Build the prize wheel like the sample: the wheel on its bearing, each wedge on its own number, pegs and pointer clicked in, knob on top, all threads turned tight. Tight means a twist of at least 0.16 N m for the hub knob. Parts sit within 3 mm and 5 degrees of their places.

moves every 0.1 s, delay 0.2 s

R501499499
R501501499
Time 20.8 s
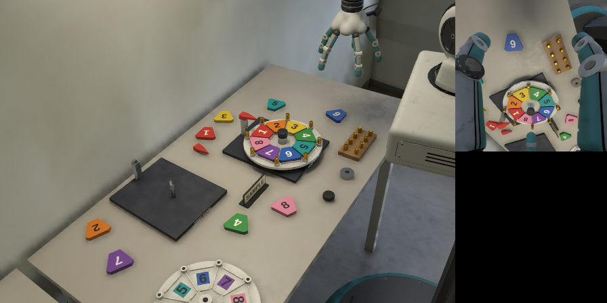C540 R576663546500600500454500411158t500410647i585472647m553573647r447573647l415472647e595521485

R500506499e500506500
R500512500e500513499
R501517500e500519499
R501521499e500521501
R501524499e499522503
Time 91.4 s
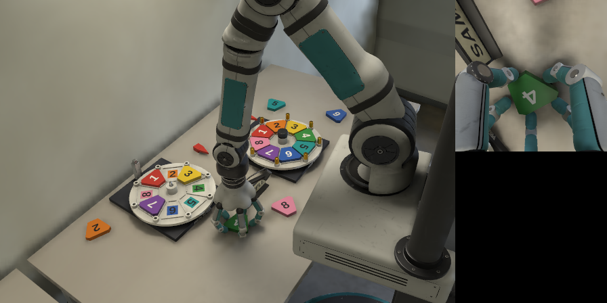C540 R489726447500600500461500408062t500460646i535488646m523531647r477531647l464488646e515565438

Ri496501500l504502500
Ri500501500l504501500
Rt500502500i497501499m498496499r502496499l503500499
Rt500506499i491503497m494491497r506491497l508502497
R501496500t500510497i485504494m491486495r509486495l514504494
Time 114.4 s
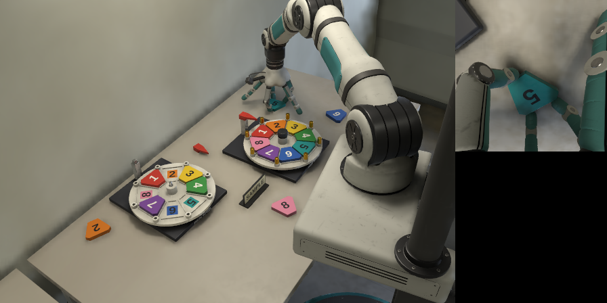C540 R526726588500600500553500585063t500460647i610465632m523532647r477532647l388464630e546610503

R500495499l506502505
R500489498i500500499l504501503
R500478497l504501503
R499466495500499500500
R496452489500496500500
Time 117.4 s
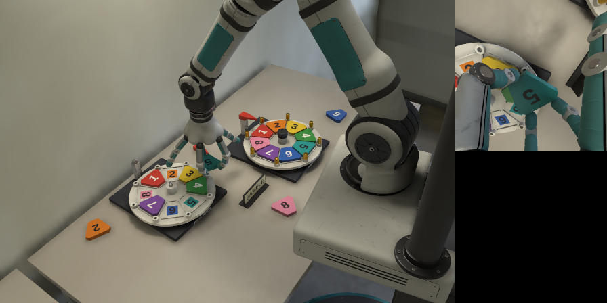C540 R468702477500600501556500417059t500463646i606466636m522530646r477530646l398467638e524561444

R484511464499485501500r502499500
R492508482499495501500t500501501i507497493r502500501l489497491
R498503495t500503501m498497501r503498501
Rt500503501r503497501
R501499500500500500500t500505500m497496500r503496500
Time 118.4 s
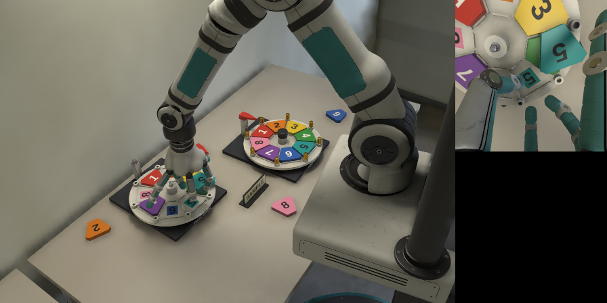C540 R459707461500600500577500436037t500474647i608464633m516522647r484522647l388464629e518564438

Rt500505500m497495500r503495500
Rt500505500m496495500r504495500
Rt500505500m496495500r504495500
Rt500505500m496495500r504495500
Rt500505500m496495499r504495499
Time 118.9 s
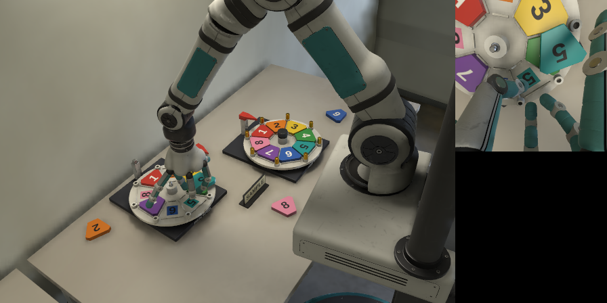C540 R459707461500600500577500436021t500482647i608464633m511515647r489515647l388464629e518564438

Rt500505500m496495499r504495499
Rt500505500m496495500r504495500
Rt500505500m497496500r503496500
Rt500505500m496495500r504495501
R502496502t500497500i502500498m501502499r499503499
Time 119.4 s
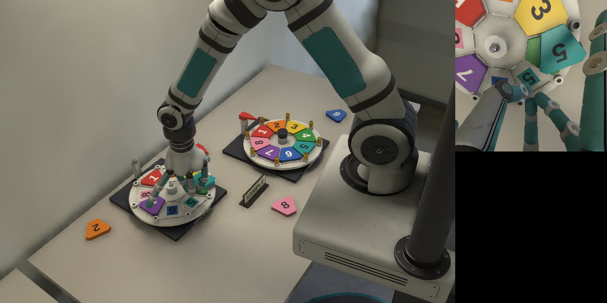C540 R459707461500600500577500436006t500489647i608464633m507509648r493508648l388464629e518564438

R503489505500501501500t500492500m503506499r496506499
R506485514500505501500t500489500m505509499r494510498
R512488532499513500500t500489500i503499498m506510500r493511500
R515496540499517500500t500489500m507510500r493511500
R512505531500512500500t500488500i504499497m507510500r493510500
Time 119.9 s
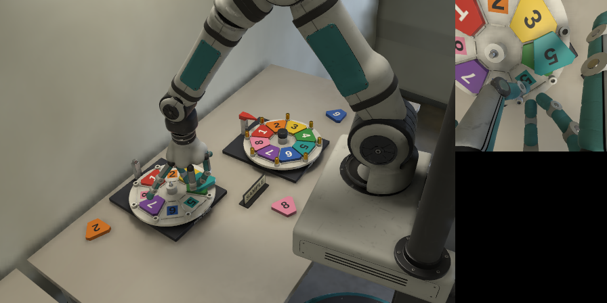C540 R462702468500600500570500429022t500480647i607465635m511515647r489515646l388464629e522561440

R507508517501506500500t500488500i505498496m507510500r493510500
R503505507501503500500t500489500m507510500r493510500
Rt500489500m507510500r493510500
Rt500490500m507510500r493509500
hold
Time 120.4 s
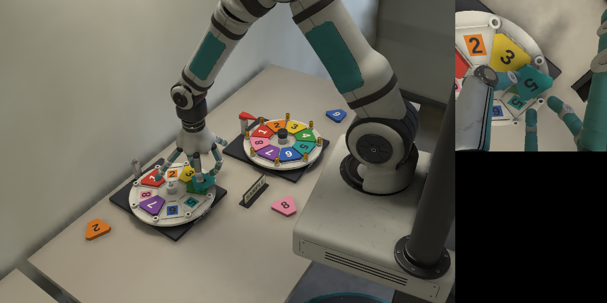C540 R465704477500600500561500420057t500463647i612463630m521529647r479530647l388464629e522563445

hold
hold
R502499501
R502499502
hold
hold
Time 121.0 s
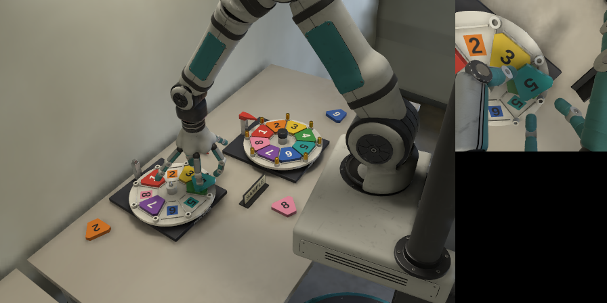C540 R466704477500600500561500421072t500456647i613463629m526536647r474536647l388464629e522563445

R501503499
R500508499
R500514499
R500517500
R501515500
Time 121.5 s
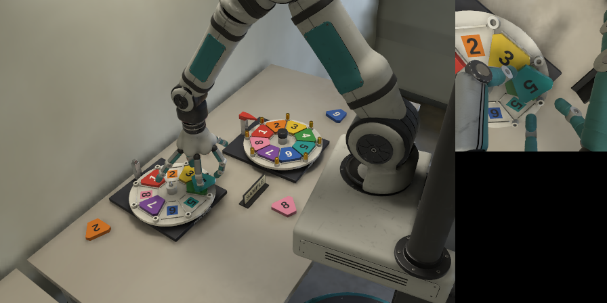C540 R465707477500600500561500421072t500456647i613463629m526536647r474536647l388464629e520565446

R501510500
hold
R501500500
hold
hold
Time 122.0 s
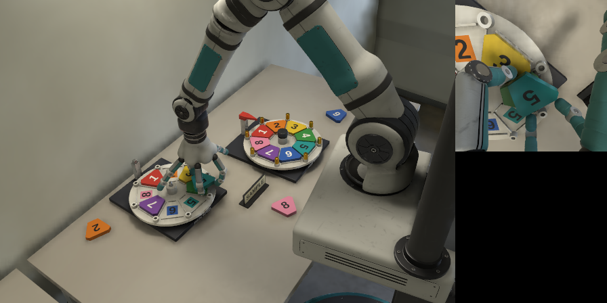C540 R465713477500600500561500421072t500456647i613463629m526536647r474536647l388464629e517567448

Rt500504500m498497500r502497500
Rt500506500m497496500r503496500
Rm497496500
R501499500500501500500t500506500m497496500r503496500
Rt500501500m499499500r501500500
Rt500504498i498501502m498498499r502497499l500500501
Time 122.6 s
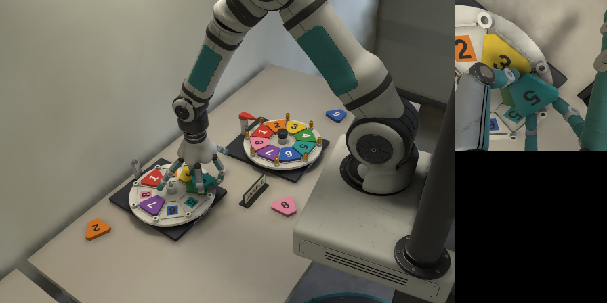C540 R465713477500600500560500420064t500461647i613463629m524533647r476533647l388464629e517567448

Ri496502504m498497499l502500502
R501499501t500505498i495502505r502496499l504501504
R501496501500499500500t500505499i494502505m498496499l506502505
R501491499i494502505l506502505
R500482495500497500500i496501503l506502505
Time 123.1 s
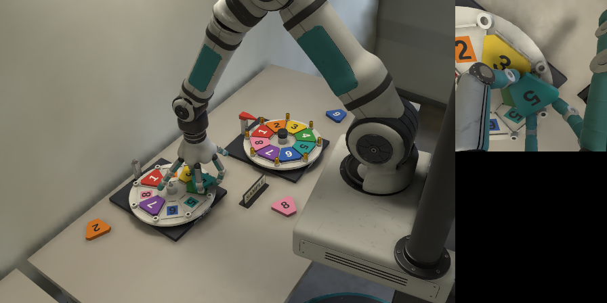C540 R465713477500600500560500420063t500462646i608465633m523532647r477532647l391464632e517567448

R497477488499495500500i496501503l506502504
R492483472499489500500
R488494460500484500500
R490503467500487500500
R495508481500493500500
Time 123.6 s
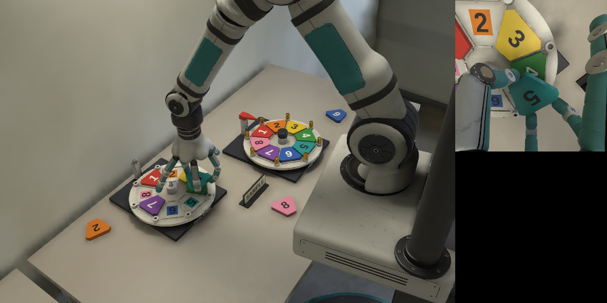C540 R461705465500600500573500431062t500462647i603467638m523532647r477532647l399467638e520563440

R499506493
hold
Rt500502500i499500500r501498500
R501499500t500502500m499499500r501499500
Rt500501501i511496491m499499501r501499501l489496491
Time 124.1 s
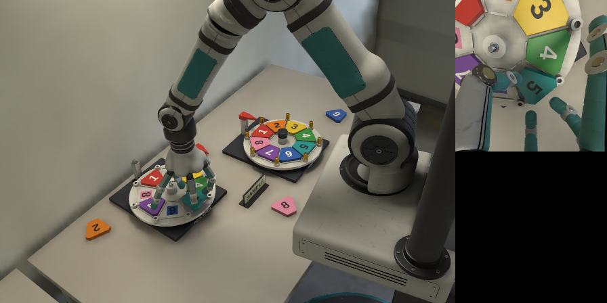C540 R459707460500600500577500436055t500466646i602467638m521529646r479529646l399467638e517564439

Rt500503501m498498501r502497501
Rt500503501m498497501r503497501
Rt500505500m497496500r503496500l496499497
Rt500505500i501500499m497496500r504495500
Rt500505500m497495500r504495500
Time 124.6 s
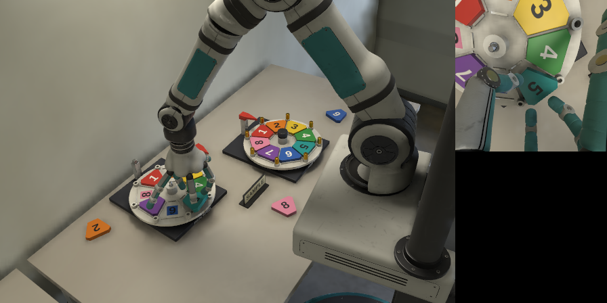C540 R459707460500600500577500436047t500471647i613463629m519526647r481526647l388463629e517564438

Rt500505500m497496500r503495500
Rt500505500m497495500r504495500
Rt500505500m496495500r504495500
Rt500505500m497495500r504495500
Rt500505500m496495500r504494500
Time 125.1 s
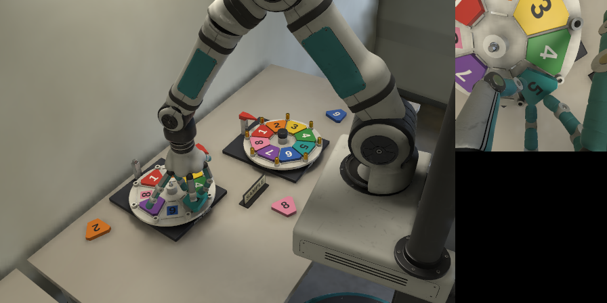C540 R459707460500600500577500436030t500478647i613463629m515520647r486519647l387463629e517564438

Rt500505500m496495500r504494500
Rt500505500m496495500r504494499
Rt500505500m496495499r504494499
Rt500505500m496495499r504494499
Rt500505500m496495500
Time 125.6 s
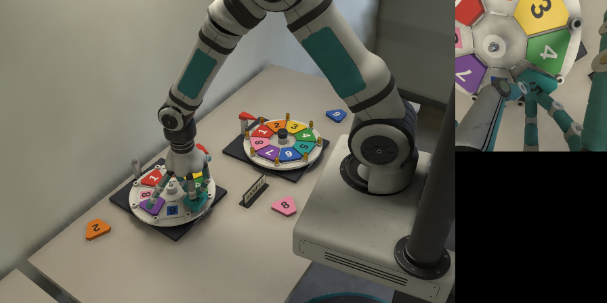C540 R459707460500600500577500436013t500486647i613463629m509513647r492511647l387463629e517564438

Rt500506500m497496500r504495500
Rt500501500m499499500r503497502
R501499500500499500500t500494499m502503499r497505499
R502499500500498499500t500489500m504507499r494509499
R502499500499498498500t500488500m505509499r492512499
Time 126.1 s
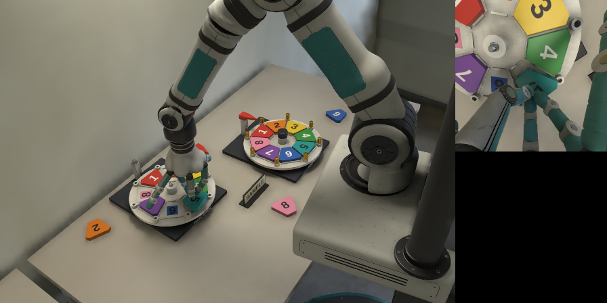C540 R459707460500600500577500436005t500490647i613463629m508509647r494507649l387463629e517564438

R502499500499498498500t500488500m506510500r492512500
R502499501499497498500t500489500m507510501r493511500
Rt500489500m507510501r493510500
R501499500500498499500t500489500m507510500r493510500
R502499500500497498500t500488500m507510500r493510500
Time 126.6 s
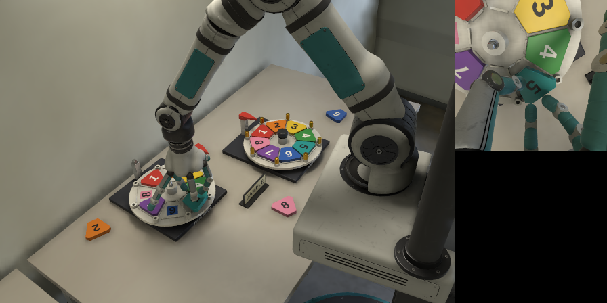C540 R460707460504600499580496440040t500472647i613463629m516523647r484522647l387463629e517564439

R502499500499497498500t500488500m507510500r493510500
R502499500499498498500
R502499500499498499500
R502499500499497499500
R502499501500498498500
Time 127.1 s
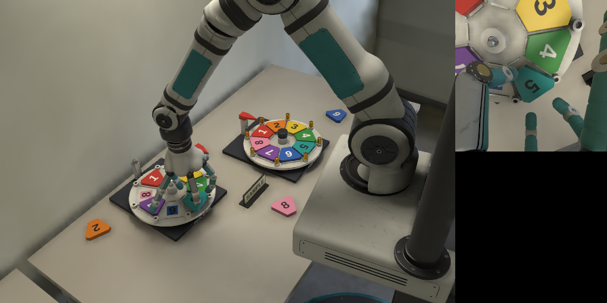C540 R460707460507600498582493444070t500457647i613463629m525535647r475534647l387463629e516565439

R501499501500498498500
R501499500499497499500
R502499500499497498500
R503499500499498498500
R502499500499498499500
